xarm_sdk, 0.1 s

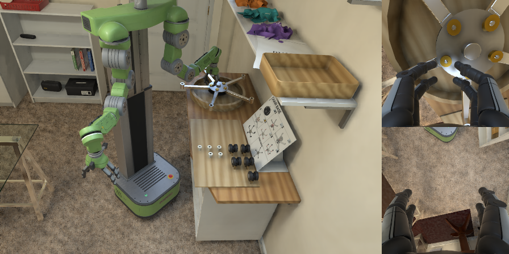R 325 -511 975, 0 0 -100, 86 52 0, 126, tips 18 -74 147, 18 74 147, -18 74 147, -18 -74 147. L 69 608 896, 0 0 -100, 94 35 0, 33, tips 18 25 147, 18 -25 146, -18 -24 147, -18 24 147. Base. Camera 1109 -855 1978, -48 59 -65, 73 68 7
right.set_servo_cartesian([325.1, -510.9, 975.4, -179.9, 0.0, 121.2])
right.set_gripper_position(850)
right.move_thumb(18.4, -73.8, 146.7)
right.move_index(18.4, 73.7, 146.7)
right.move_middle(-18.4, 73.7, 146.7)
right.move_ring(-18.4, -73.7, 146.7)
left.set_servo_cartesian([69.3, 607.7, 895.5, -180.0, -0.1, 110.5])
left.set_gripper_position(224)
left.move_thumb(18.5, 24.7, 147.0)
left.move_index(18.4, -24.6, 146.5)
left.move_middle(-18.4, -24.0, 146.8)
left.move_ring(-18.4, 24.2, 146.6)
base.move(0.0, 0.0, 0.0)

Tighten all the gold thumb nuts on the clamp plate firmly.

right.set_servo_cartesian([325.1, -510.8, 975.4, -179.9, 0.0, 121.2])
left.set_servo_cartesian([69.8, 608.1, 896.3, -179.9, -0.1, 110.5])
left.move_index(18.4, -24.3, 146.2)
left.move_middle(-18.4, -24.4, 146.8)
left.move_ring(-18.4, 24.3, 146.5)
